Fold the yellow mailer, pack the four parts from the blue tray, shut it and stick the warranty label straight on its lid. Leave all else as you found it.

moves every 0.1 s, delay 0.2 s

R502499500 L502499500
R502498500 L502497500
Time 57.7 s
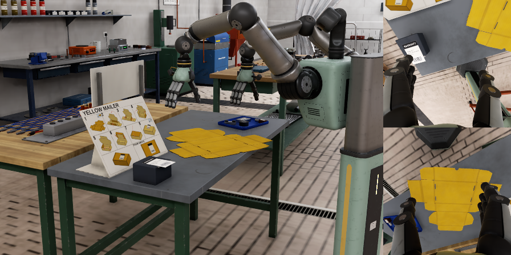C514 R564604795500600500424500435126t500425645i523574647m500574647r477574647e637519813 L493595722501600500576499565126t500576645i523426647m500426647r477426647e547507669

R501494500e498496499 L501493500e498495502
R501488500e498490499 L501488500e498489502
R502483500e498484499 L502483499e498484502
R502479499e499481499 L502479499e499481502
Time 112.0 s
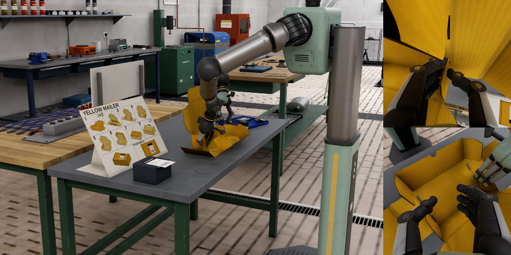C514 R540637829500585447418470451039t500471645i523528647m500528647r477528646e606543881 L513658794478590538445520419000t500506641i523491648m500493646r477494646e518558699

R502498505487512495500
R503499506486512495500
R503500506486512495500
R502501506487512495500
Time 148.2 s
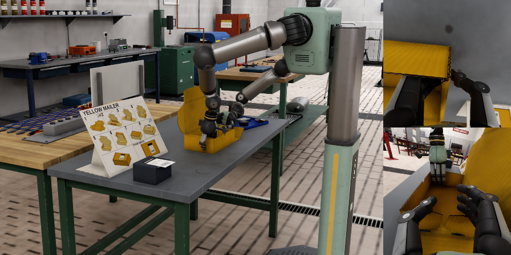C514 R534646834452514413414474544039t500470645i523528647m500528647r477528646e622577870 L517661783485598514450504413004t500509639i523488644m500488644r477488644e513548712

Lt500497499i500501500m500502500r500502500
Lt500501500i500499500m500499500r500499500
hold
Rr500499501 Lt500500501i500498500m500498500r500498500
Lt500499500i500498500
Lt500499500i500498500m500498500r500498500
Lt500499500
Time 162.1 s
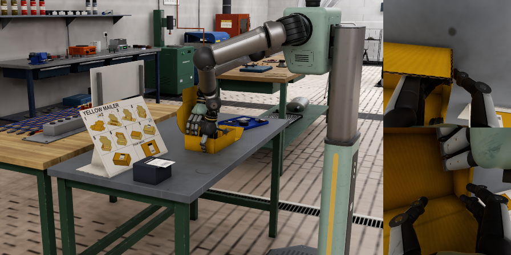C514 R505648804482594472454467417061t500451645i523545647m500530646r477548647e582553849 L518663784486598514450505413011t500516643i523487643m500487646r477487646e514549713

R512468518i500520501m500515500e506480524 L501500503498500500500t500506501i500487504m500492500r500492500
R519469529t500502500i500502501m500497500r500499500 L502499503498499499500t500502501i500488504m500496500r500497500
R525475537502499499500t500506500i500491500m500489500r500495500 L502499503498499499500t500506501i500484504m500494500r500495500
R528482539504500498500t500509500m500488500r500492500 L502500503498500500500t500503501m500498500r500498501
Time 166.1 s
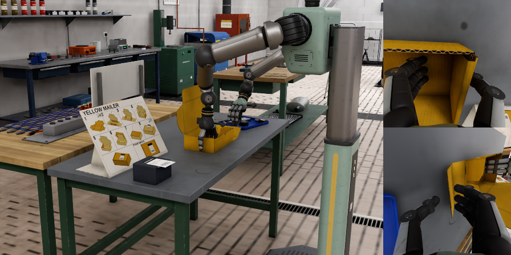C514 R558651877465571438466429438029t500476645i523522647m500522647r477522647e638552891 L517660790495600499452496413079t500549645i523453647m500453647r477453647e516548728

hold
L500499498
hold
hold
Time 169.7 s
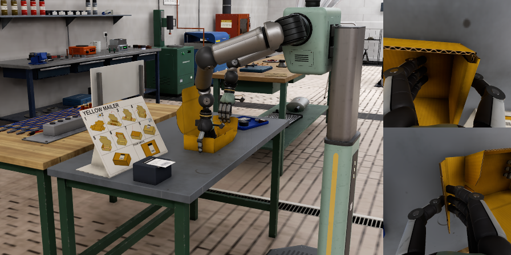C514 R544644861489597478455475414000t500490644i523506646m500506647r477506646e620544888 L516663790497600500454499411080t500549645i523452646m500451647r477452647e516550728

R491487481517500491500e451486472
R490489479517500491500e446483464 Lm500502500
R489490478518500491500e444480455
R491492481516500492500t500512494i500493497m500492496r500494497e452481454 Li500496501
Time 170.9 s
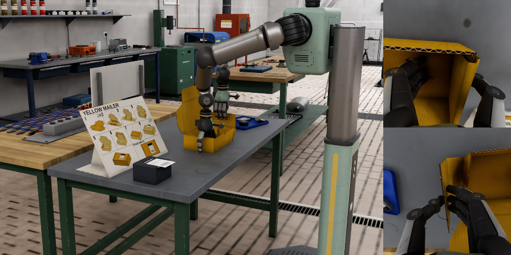C514 R541638854501600503454503411002t500488645i523508646m500508647r477508646e597531877 L516663790497600500454499411079t500549645i523452647m500453647r477452647e516550728

R513491524485500508500t500487500i500513500m500513500r500512501 Li500498501
R514492524484500508500i500510500r500510500
R515497521484500508500t500495500m500506500
R516504517484500508500t500499500r500503500 Li500498501
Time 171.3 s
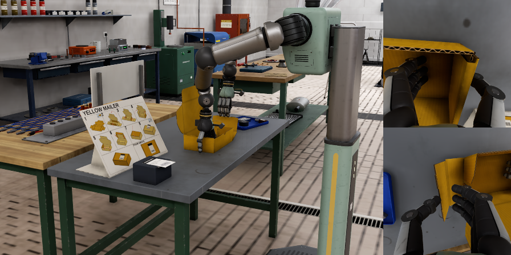C514 R545636863490598481455479413025t500477645i523520646m500520647r477519647e615532888 L516663790498600500454499411079t500549645i523452647m500453647r477452647e516550728

R517509515484500508500
R517511514484500508500
R517511514484501508500
R516512513484501508500t500501500m500499500
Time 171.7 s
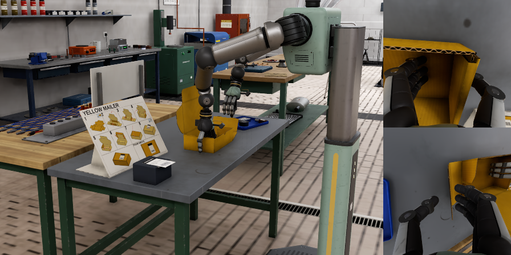C514 R553638871478587456461450423032t500474645i523524646m500524647r477524647e634536895 L516663790497600500454499411079t500549645i523452646m500453647r477452647e516550728

R514516509485500508500 Lm500499500
R511521504486500507500t500501500i500499500r500499500
R509527499486500507500t500502500m500498500r500498500
R506527496488500506500t500507498i500496499m500496499r500496499
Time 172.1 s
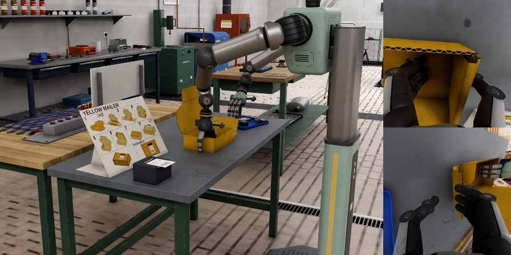C514 R559645875468571437467430437031t500474645i523524646m500523647r477524647e638544894 L516663790497600500454499411079t500549645i523452646m500453647r477452647e516550728

R504517496493500504500t500501500i500499500m500499500r500499500
R501505498m500501500
R500500499500501500500
Rr500501500
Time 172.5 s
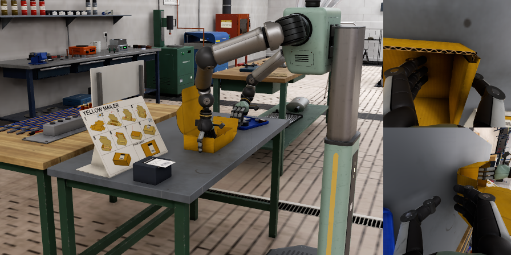C514 R561653874464561429472421446026t500478644i523521646m500521647r477521646e636552890 L516663790497600500454499411079t500549645i523452646m500453647r477452647e516550728

Ri500501500
R499498498t500498500i500502500m500501500r500502500 Li500498502
R493493490
R488488482501499499500t500498500i500502500m500502500r500502500 Lm500498500
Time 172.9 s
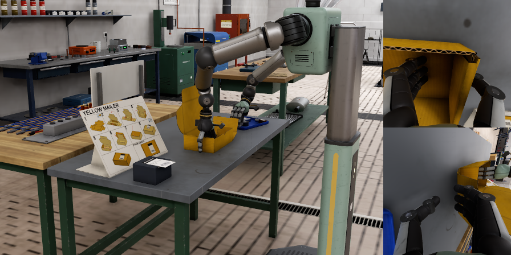C514 R561653874464561430472421446028t500476645i523522646m500522647r477522646e636553890 L516663790497600500454499411079t500549645i523452646m500453647r477452647e516550728

R485485478t500498500i500502500m500502500r500502500e497490502 Lm500499500
R485484477501500500500m500502500
R486483477501500500500t500497500i500503500m500504500r500503500 Lm500501500
R488484477t500498500i500502500m500502500r500502500
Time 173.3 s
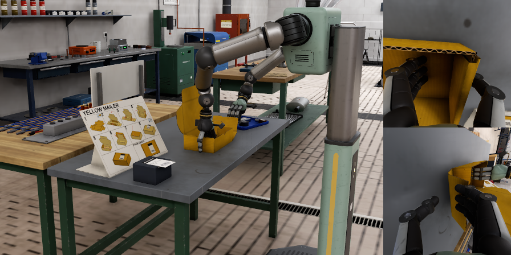C514 R556648867465562430472422445032t500474645i523524646m500524647r477524647e636550891 L516663790497600500454499411080t500549645i523452647m500452647r477452647e516550728

R488486476t500495500i500506500m500504500r500504500
R488489474t500498500i500502500m500502500r500501500
R487493473t500496500i500505500m500505500r500504500
R487496473t500499500i500503500m500502500r500502500
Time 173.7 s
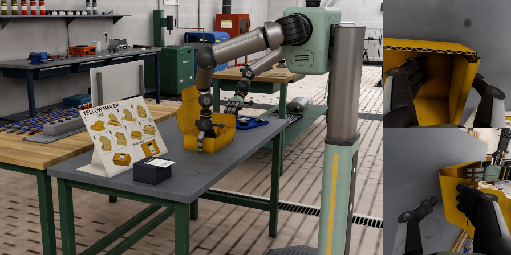C514 R550641855465563430471422444039t500470645i523528646m500527647r477528647e637548892 L516663790497600500454499411079t500549645i523453647m500452647r477452647e516550728

R486498473t500496500i500507500m500506500r500505500
R487502474t500496500i500506500m500506500
R489507476501500500500i500504500m500506500
R491513480502500499500i500500501m500504500
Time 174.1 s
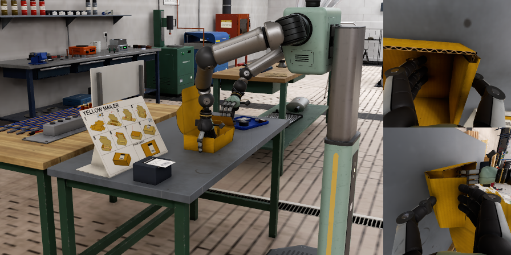C514 R544641846465563430472422444044t500468645i523532646m500530647r477531647e634550891 L516663790497600500454499411079t500549645i523453647m500452647r477452647e516550728

R494518484504500497500t500494501i500499500m500501500 Li500497501
R495516489507500496500t500499501m500499500r500498500
R497512492511500495500t500502500r500498500
R498508494515500493500t500506500i500497500m500497500r500496500
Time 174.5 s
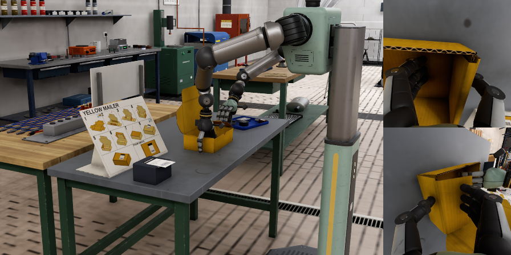C514 R541647838468568434469427439051t500466645i523534646m500535647r477534647e628553888 L516663790498600500454499411079t500549645i523452647m500452647r477452647e516550728

R498506495515500493500t500506499r500496499e480491496
R498505495514500494500i500496500m500497500r500495500e481490496
R498506495513500495500
R498506495512500495500r500497500 L500504498
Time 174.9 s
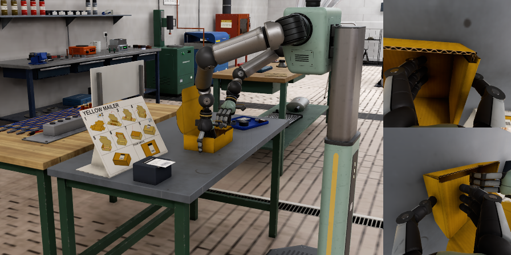C514 R540650837474583451463444426044t500471644i523532646m500532647r477532646e621550887 L516663790497600500454499411079t500549645i523452646m500452647r477452647e516550728

R499507495512500496500 L500489499e499492505
R499508495512500497500 L500472500i500498501e495482503
R500507497513500497500t500503500i500498500m500497500r500498500 L500461503499499502500i500501500e493477501
R501505498513500497500r500498500 L502458506500499501500i500502499
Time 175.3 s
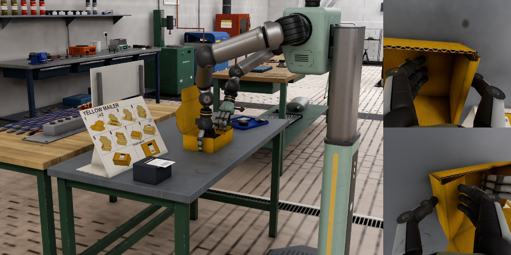C514 R540652836479591464460459418041t500472644i523529646m500531647r477529646e616548885 L516659790496600499454498411079t500549645i523450648m500452647r477452647e516548728

R502505499511501498500t500503500i500498500r500498500 L503460515503500500500i500502499
R502505499509501499500t500503500i500498500m500498499r500498499 L502464524505500499500
R502506501507501499500t500503500i500498500m500498499r500497499 L501471531507500499500i500501500
R502506501507500500500i500497500m500498500r500498500 L501478535508500498500
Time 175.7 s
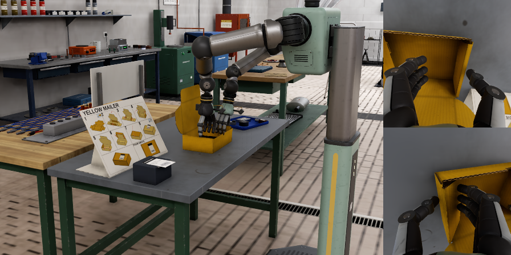C514 R539655836482596480458474413036t500475644i523528646m500529647r477527646e610548882 L516642795495600502455500411079t500549645i523452647m500452647r477452647e513539727

R502505501507500500500t500502500m500498500r500498500 L500488537509501496500
R502504500507501499500t500502500 L499498540510501494500
R501505501506501499500t500503500i500497500m500498500r500498500 L498506541511501493500
R502505502505500500500t500503500i500497500m500497500r500497500 L499509539510500493500
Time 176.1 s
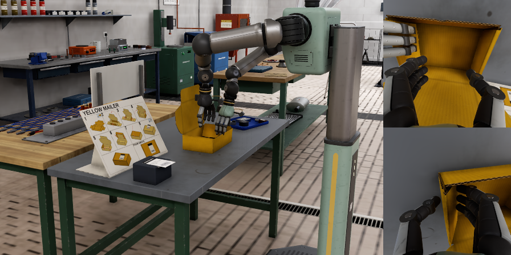C514 R540657836483598490457483411031t500478643i523526646m500526646r477525646e607548879 L517635811500599514455513412079t500549645i523453647m500452647r477452647e513536731

R502504502504500501500t500504499i500496500m500497500r500497500 L504511534507500496500e511511523
R503505502504501501500t500505499i500495500m500496500r500496500 L508512530504500498500e513509527
R503505502504501501500t500506499i500495500m500496500r500496500 L511512526e514508528
R503505502504501500500t500506499i500495500r500495500 L512512522
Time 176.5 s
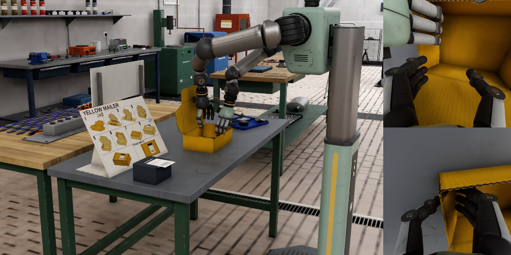C514 R540658837482598496457489410026t500481643i523524645m500524646r477523646e605549878 L517639828509596525456527414079t500549645i523453647m500452647r477452647e517541739

R503505502503500500500t500506499i500494500m500495499r500494499 L508508513
R503506502503500500500t500506498i500494499m500494498r500493498 L503503504
R503506502t500506498i500493499m500494498r500493498
R502506501502501500500t500506498i500493499m500494499r500493498
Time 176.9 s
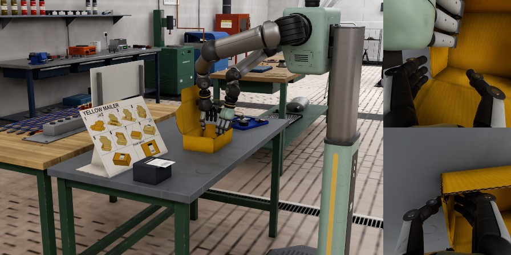C514 R540659838481598501456492410018t500485642i523521645m500521646r477520646e604549877 L521643836509596526456527414079t500549645i523453647m500452647r477452647e522544748

R502507501t500506498r500493498
R502509501t500506499m500495500
R502508500t500506499i500495500r500493499
Rt500506499m500496499 L500499499
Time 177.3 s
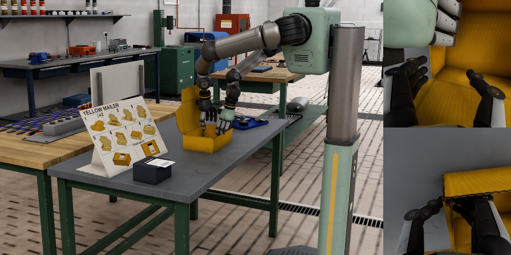C514 R541661838481598503456494411009t500490640i523516644m500516645r477516645e603550876 L521643836509596526456528415079t500549645i523453647m500452647r477452647e522544748

R502505499500500500500t500507498i500495499m500495499r500493499
Rt500508498i500495499m500494499r500493499
Rt500509498i500494499m500494499r500492498
Rt500509497m500494498 L500501499
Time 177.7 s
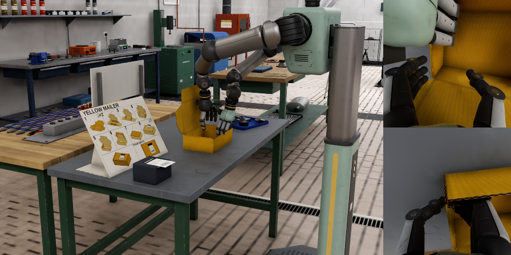C514 R541661839480598504456494410005t500491640i523513645m500514645r477514645e604551876 L521643836509596526456528415079t500549645i523453647m500452647r477452647e522544748

Rt500511496i500493498m500493498r500491497 L498508497
Rt500512495i500492497r500490496 L496515494
Rt500513495m500492497 L496515494
L497513494
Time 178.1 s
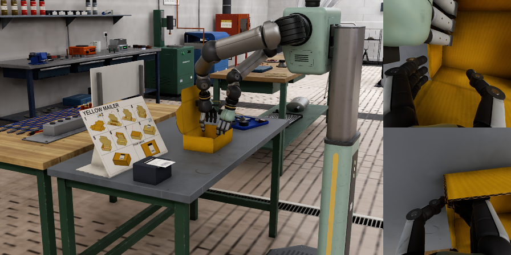C514 R541661839480598504456494410004t500492641i523513645m500513645r477513645e604551876 L520646835509596526456528415079t500549645i523453647m500452647r477452647e523545748

Rt500514494i500491497m500491497r500489496 L498513494
Rt500511495i500493497m500493497r500491497 L498516494r500501500
Rt500504498i500498499m500498499r500497499 L499515495i500504501
Rt500499500i500501500m500501500r500501500 L499514496496499502500i500506501m500505501
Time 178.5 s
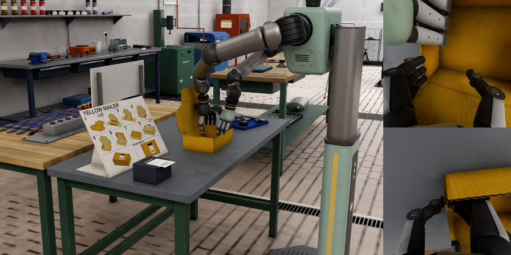C514 R541661839480598504456495410004t500492641i523512645m500513645r477513645e604551876 L519648834511595529456531416082t500549645i523449646m500449646r477450646e523548747

R501505498 Li500508502m500506501r500505501
Rt500499501i500501500m500501500 Li500509502m500507501r500506501
Rt500499500r500501500 Li500510502m500508501r500507501
Rt500498500i500502500m500502500r500502500 Li500511502m500509502
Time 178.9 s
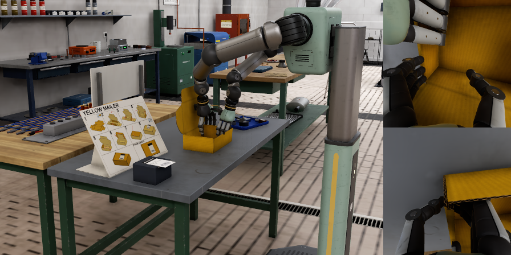C514 R541662838480598504456495411007t500490641i523514645m500515645r477515645e603551876 L519649834512595530456532416083t500549645i523447646m500448646r477449646e522549745

Rt500498500r500502500 Li500512502m500510502r500508501
Rt500498500i500501500m500501500 Li500512502
Rr500499500 Li500513502m500510501r500508501
Lm500510501
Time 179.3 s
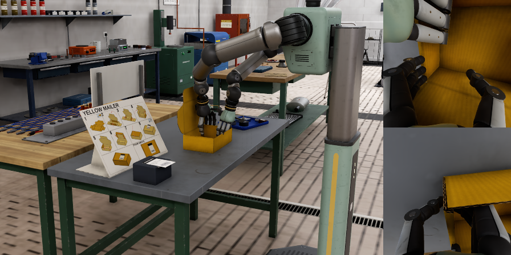C514 R541662838481598504456495411010t500488641i523515645m500516645r477516645e603551876 L519649834512594531456533416082t500549645i523448646m500449646r477450647e522549745

Rt500501500 Li500513501m500511501r500508500
Rt500495503i500502501m500501501r500502501 Li500513501
Rt500498503i500498501m500498501r500499501 Li500514501r500508500
Rt500499503m500497501r500498501 Lm500511500
Ri500498501m500496500 Li500514501
Rt500503501i500497501m500495500r500496500
